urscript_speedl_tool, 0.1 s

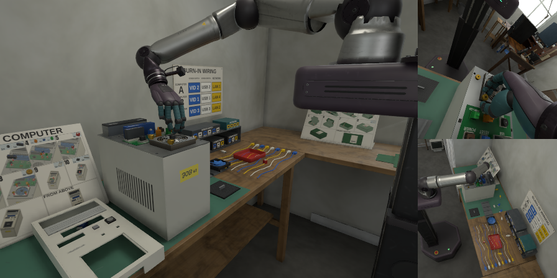R -107 148 674, 0 100 0, 61 0 -79, 22, tips 15 29 124, 24 66 125, 6 65 125, -10 40 66, -22 39 60. Base. Camera 422, 0 26 97, 100 0 0

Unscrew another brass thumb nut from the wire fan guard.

speedl(in_tool([0.000, 0.000, 0.000, 0.00, 0.00, 0.00]), a=5)
rq_move(210)
set_thumb([-0.001, 0.040, 0.000])
set_index([0.000, -0.038, 0.001])
set_middle([0.000, -0.048, 0.001])
set_ring([0.000, 0.000, 0.000])
set_little([0.000, 0.000, 0.000])
set_base([0.000, 0.000, 0.00])
